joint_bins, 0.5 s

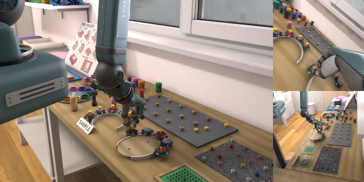R joints 3 57 133 -47 10, 461 1 793, 2 10 -99, 98 -19 0, 3, tips 16 33 124, 16 59 125, 7 43 69. Torso joints 717. Camera -199 -489 1207, 77 55 -34, 58 -82 -1

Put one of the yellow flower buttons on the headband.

128 128 128 128 128 26 129 121 129 128 134 129 128 128 129 128
